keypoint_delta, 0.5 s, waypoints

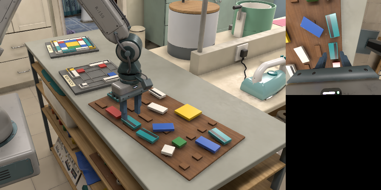R -40 505 745, 0 100 0, -76 0 -65, 43. Base. Camera 561, 0 51 86, 100 0 0

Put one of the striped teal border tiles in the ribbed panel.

R499524499501499501502499500 B500500500
